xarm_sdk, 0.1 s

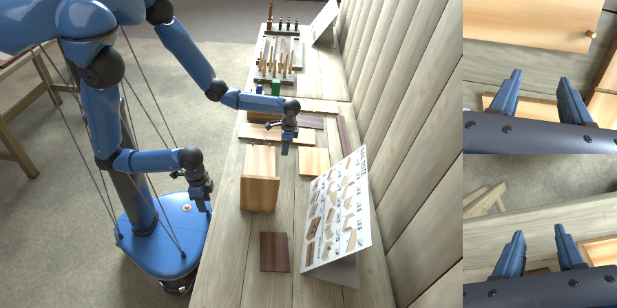R 324 -242 120, 12 -1 -99, 0 100 -1, 41. L 602 154 67, 0 0 -100, 0 100 0, 50. Base. Camera 531 -864 993, -12 71 -69, 99 16 -1
right.set_servo_cartesian([324.1, -242.4, 120.4, -179.2, 6.8, 179.8])
right.set_gripper_position(374)
left.set_servo_cartesian([602.1, 153.7, 67.2, -179.7, 0.0, -179.9])
left.set_gripper_position(454)
base.move(0.0, 0.0, 0.0)

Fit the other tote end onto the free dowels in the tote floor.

right.set_servo_cartesian([324.0, -242.5, 120.4, -179.2, 6.9, 179.8])
base.move(2.4, 0.0, 0.0)
